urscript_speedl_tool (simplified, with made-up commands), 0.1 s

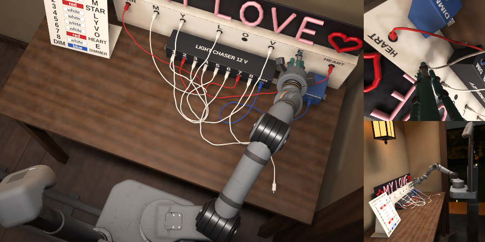R 412 1357 768, 31 50 81, -17 86 -47, 26. Base. Camera 1522, -1 93 36, 100 1 0

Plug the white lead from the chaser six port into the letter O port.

speedl(in_tool([-0.004, -0.030, -0.041, 0.00, 0.00, 0.00]), a=5)
rq_move(204)
set_base([0.000, 0.000, 0.00])
